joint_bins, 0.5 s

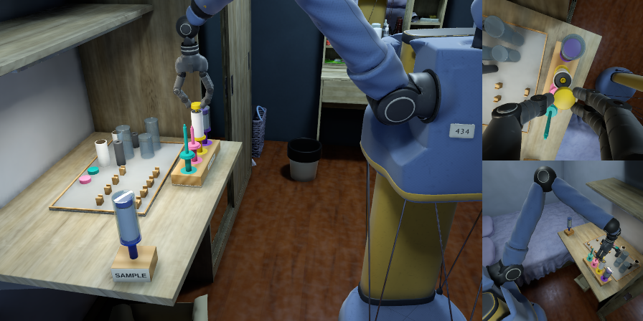R joints -13 143 -132 107 47 43 -6, -196 -850 1122, 0 3 -100, -2 100 3, 29, tips 0 -26 176, 15 27 178, -15 26 178. Torso joints 615. Base. Camera 1242 -714 1658, -88 1 -48, 3 100 -2

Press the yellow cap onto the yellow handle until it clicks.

128 128 128 128 128 128 127 25 128 128 128 128 128 128 128 128 128 128 128 128 128
